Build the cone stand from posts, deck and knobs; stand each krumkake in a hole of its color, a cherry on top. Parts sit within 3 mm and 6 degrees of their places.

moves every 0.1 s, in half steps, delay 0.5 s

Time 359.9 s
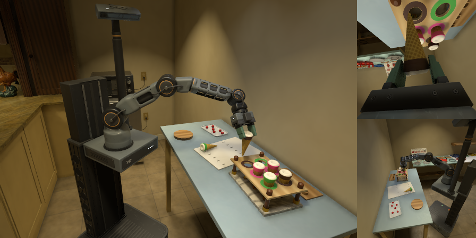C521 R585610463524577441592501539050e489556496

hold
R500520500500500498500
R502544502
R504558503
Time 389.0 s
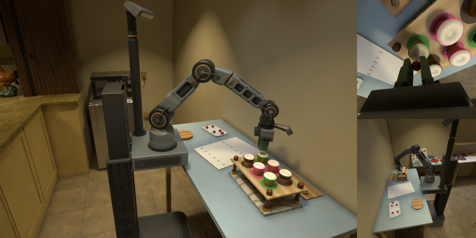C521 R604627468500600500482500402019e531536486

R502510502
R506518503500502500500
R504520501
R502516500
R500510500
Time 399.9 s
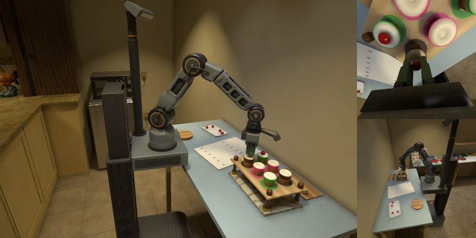C521 R587628462501600500464501407019e521530484

R500502500
hold
hold
R500500500
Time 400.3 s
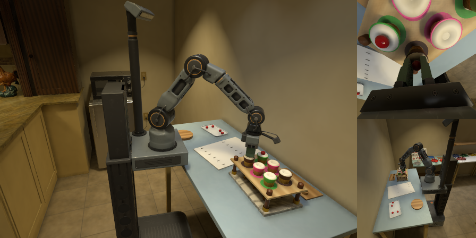C521 R588632462500600500463500407019e523531484

hold
hold
hold
R500500500500500500510
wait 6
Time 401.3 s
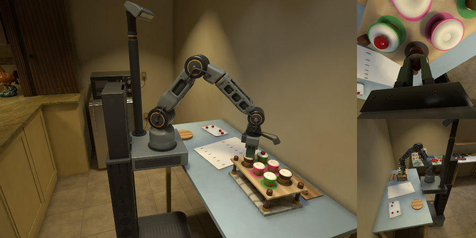C521 R588632462500600501463501407019e523531484

hold
R499482504
R498464514500498500505
R491462543500492500500
R485470573500488500500
R484480593500486500500
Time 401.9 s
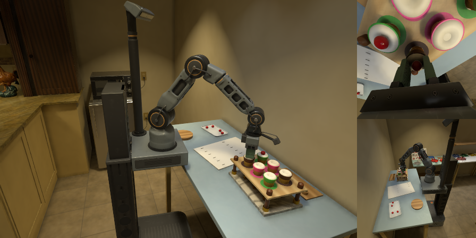C521 R588632462500600501463501407029e523531484

R482490601500484500500
R482498602500484500500
R482502604500484500500
R482504604500482500500
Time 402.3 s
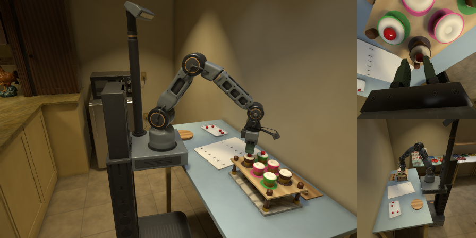C521 R587626467500600501466501406029e520528487

R480506602502482500500
R480508602502484500500
R482508604500484500500
R482510604500484500500
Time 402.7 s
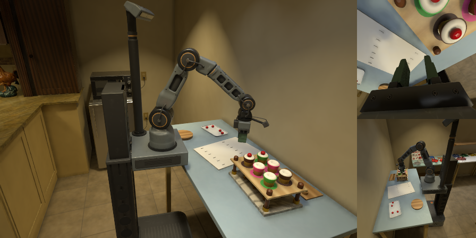C521 R583624488500600500477500403034e514525495

R482514602502484500500
R482514602502482500500
R482516604502482500500
R482518604502484500500
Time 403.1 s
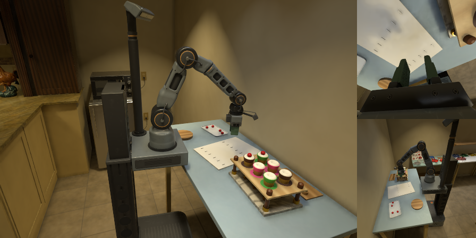C521 R578625511500600500490500400034e511523502

R482518602500484500500
R482518602500484500500
R482520602502484500500
R484522603502484500500
